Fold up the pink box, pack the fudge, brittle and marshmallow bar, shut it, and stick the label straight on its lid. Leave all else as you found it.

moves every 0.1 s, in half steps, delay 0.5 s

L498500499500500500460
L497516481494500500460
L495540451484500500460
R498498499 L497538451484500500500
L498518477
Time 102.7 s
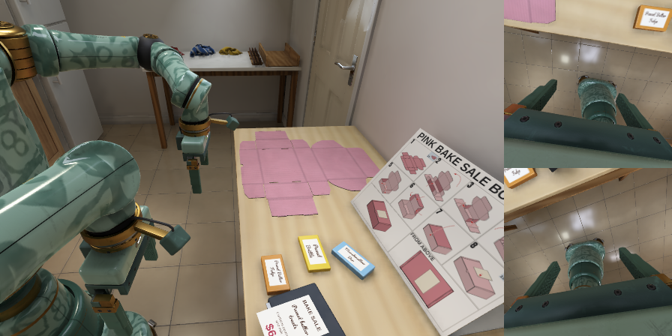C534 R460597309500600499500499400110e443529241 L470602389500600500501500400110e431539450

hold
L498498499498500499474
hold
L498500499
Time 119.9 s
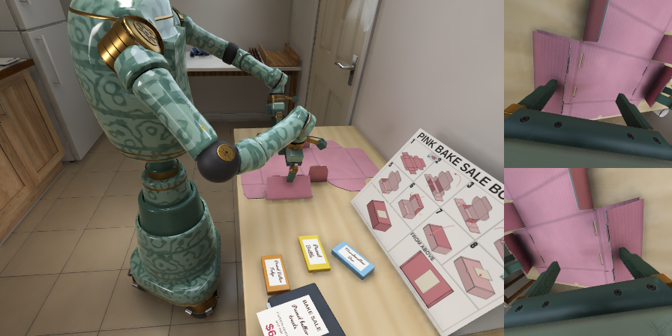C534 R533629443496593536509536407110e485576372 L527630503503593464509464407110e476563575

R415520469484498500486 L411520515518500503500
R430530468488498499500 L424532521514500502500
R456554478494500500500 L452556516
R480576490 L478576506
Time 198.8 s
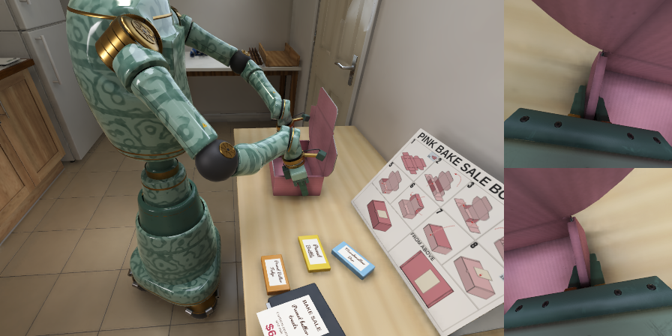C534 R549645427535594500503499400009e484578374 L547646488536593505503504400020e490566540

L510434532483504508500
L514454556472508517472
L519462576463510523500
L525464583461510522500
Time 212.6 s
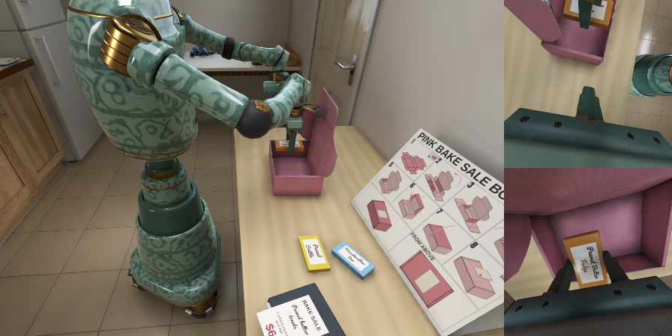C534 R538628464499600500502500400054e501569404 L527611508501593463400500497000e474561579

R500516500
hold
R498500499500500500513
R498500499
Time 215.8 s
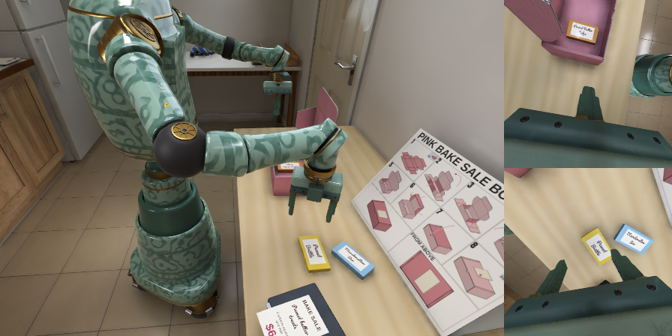C534 R541620368499600500599501486082e474555347 L527611508501593463400500497000e474561579

R496560536
R497528518
hold
hold
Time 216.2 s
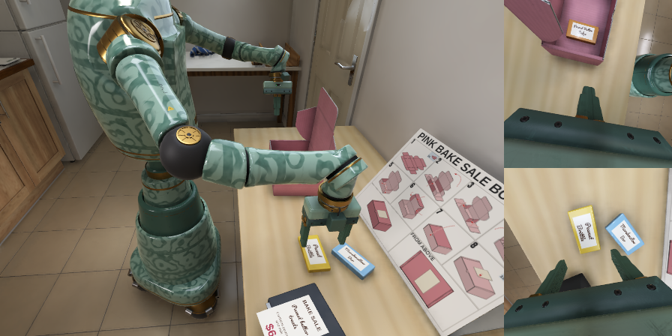C534 R545628358499600500599501511082e476560351 L527611508501593463400500497000e474561579

hold
R497510528502500499490
R495518550
R494520538
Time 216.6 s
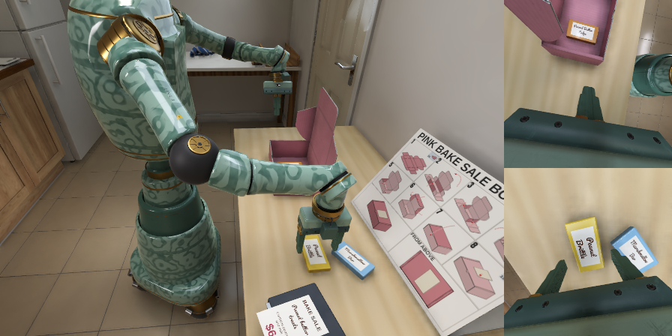C534 R545638363499600499599501511082e477564354 L527611508501593463400500497000e474561579

R497520512
R499522502
R500520500
R500514500
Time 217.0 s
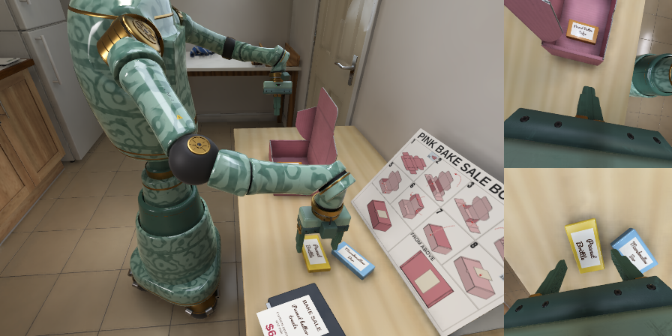C534 R544640367500600500599500511072e477565355 L527611508501593463400500497000e474561579

R500510500501500498500
hold
hold
hold
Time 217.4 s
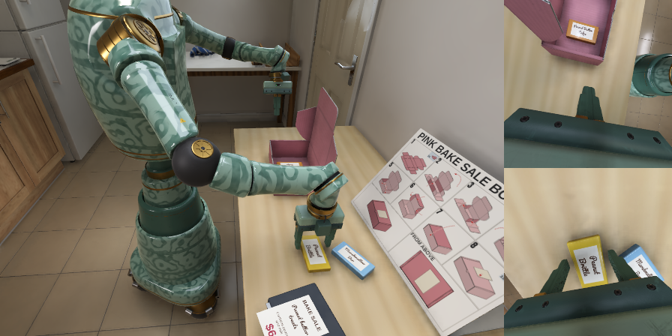C534 R544645370500600500599500511072e477568357 L527611508501593463400500497000e474561579

R498500499500500500476
hold
hold
hold
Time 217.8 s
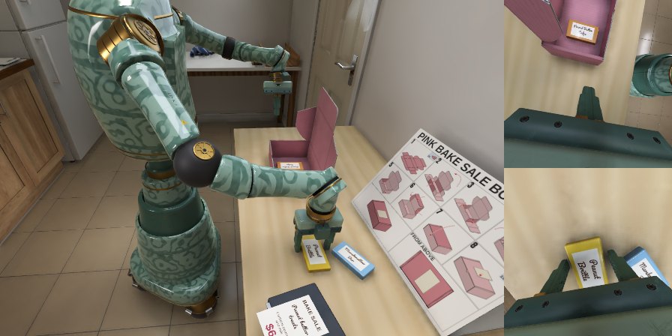C534 R544647370500600500599500512072e477568357 L527611508501593463400500497000e474561579

hold
hold
R499448502
R496402505
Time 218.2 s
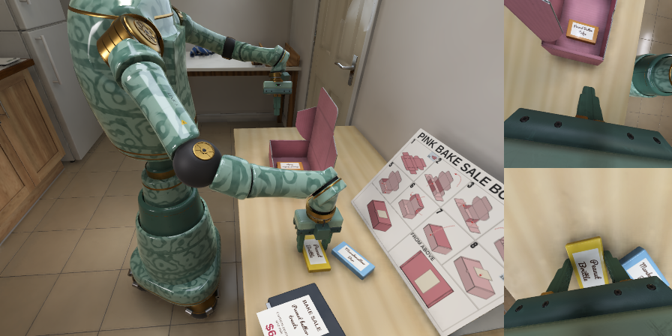C534 R544647370500600500599500512057e477568357 L527611508501593463400500497000e474561579

R488402520500512500500
R481424540501526502500
R472444563501540502500
R468458580499552502500
R466466588499556502500
R468470595502558501500
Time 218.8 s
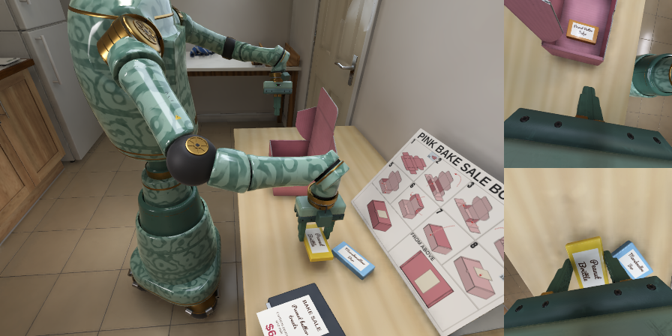C534 R543631372501600500600499508057e475562352 L527611508501593463400500497000e474561579

R478476596502558501500
R489482594501556502500
R498488591501556502500
R503492588500556500500
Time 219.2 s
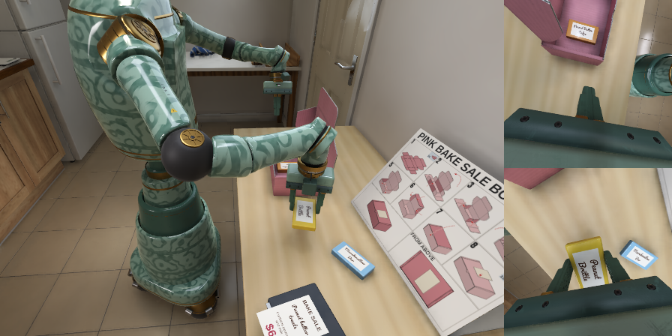C534 R536622389501600500596499472057e476559351 L527611508501593463400500497000e474561579

R510494586500558500500
R516496587502558501500
R520500588502556501500e544514568
R521502589500556500500e540514573
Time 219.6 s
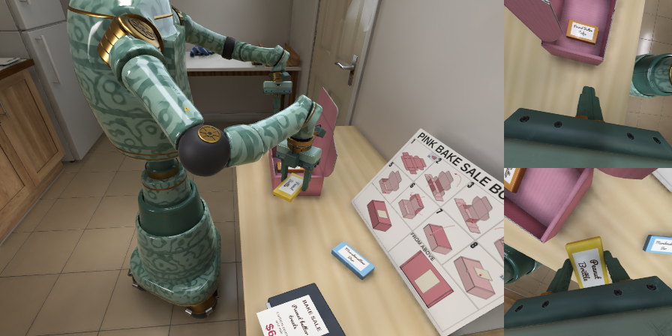C534 R534618409500600500574500433057e483560358 L527611508501593463400500497000e474561579

R523500589500558500500
R521500584501554498500
R511500551501532498500
R502498515502510499500
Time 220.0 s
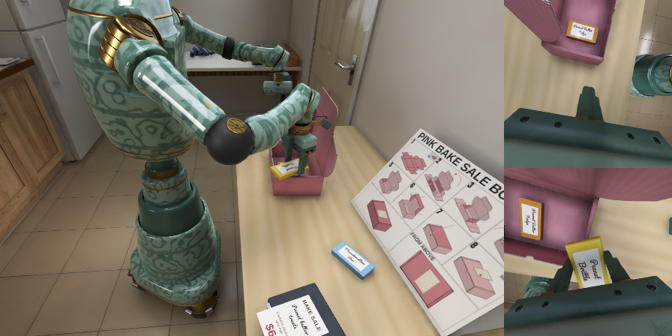C534 R537618429500600500539501408057e494563371 L527611508501593463400500497000e474561579

hold
hold
hold
hold
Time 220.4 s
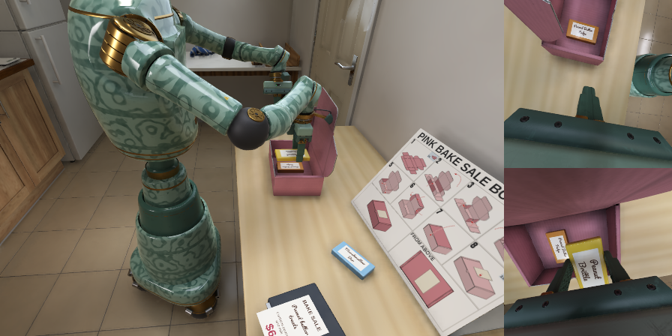C534 R541618445500600500504500400057e501563386 L527611508501593463400500497000e474561579

R504532501498502501500
R508564500
R510580501
R512580501
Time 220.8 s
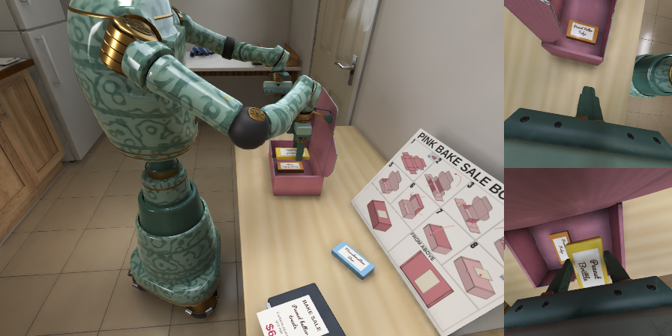C534 R541618445500600501503501400057e500564386 L527611508501593463400500497000e474561579

R508566500
R506550500
R504536501
R500524500
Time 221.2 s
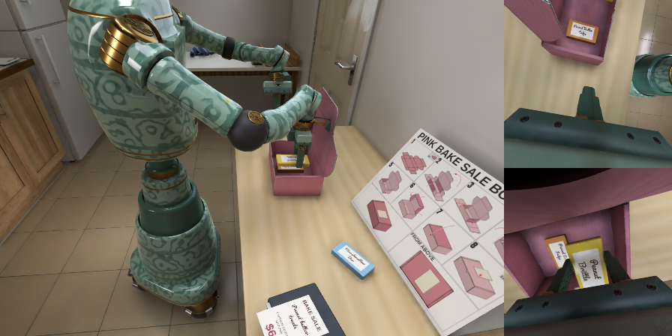C534 R543630445499600500502500400057e499569390 L527611508501593463400500497000e474561579

R500518500
R500518500
R498510499
R498502499500500500513
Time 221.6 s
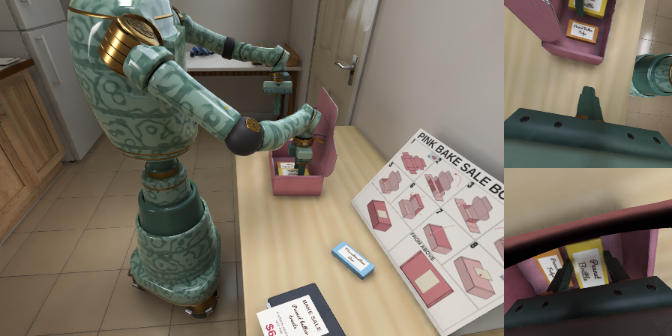C534 R545642445500600499502500400057e497573394 L527611508501593463400500497000e474561579

hold
hold
hold
R498490499
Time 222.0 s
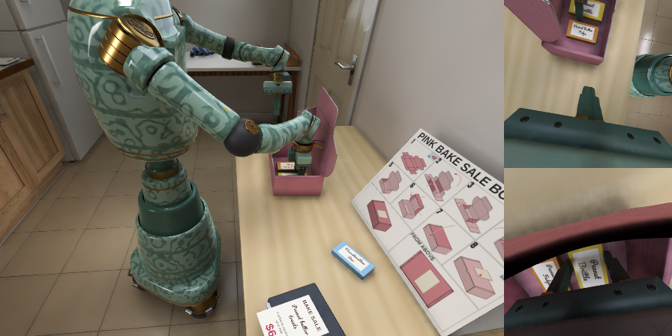C534 R545646445500600500502500400062e496575395 L527611508501593463400500497000e474561579

R496446499
R492400498
R491390495
R490406491
R485436471499510498500
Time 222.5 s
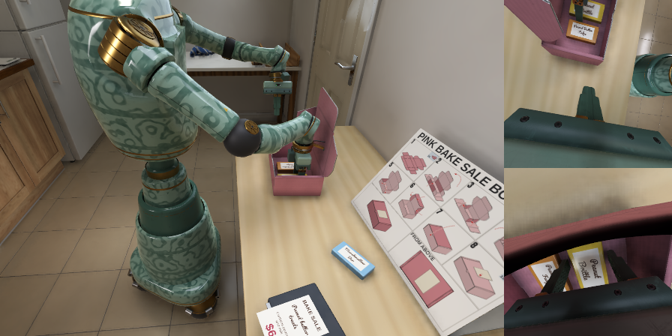C534 R545646445500600500502500400070e496575395 L527611508501593463400500497000e474561579

R479464447495524495504
R473480416494536490500
R469488392493544488500
R470492382493548488500
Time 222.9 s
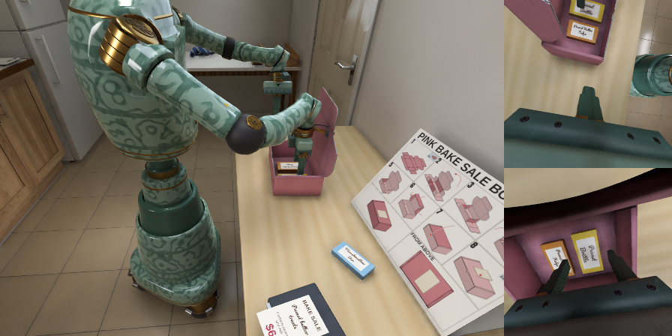C534 R543626445500600500502500400070e499566387 L527611508501593463400500497000e474561579

R479494378492550485500
R499498382492550485500
R521502385493548488500
R550506393493546488500
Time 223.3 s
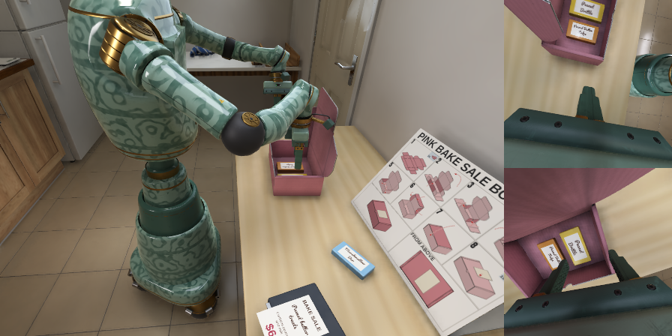C534 R538619430507600496482497402074e493562370 L527611508501593463400500497000e474561579

R572510402493542488500
R578520411493538488500
R575530421495532488500
R565542430496518493500
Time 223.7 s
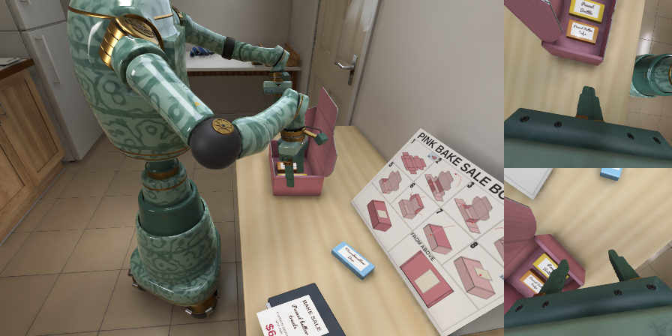C534 R536618404515598486446496416074e483557355 L527611508501593463400500497000e474561579

R552552439
R544560446
R536558452
R521536470
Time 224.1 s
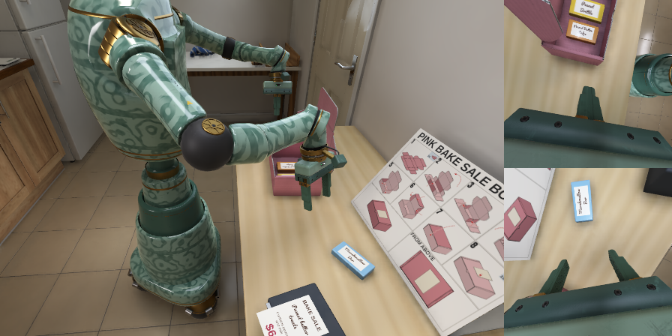C534 R552622383517596477423499437074e484558356 L527611508501593463400500497000e474561579

hold
hold
R499500502
R502500501500500500500
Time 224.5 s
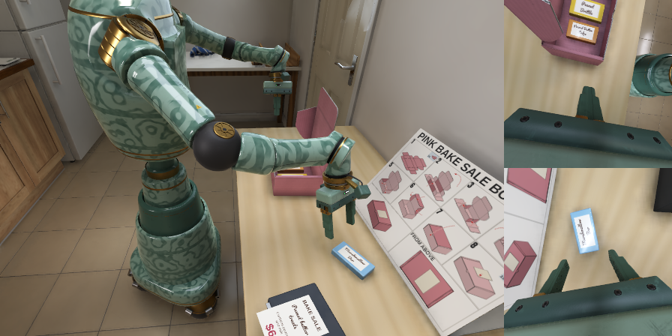C534 R563634369517595475419499441074e488563363 L527611508501593463400500497000e474561579

hold
hold
R508506488
R516514471
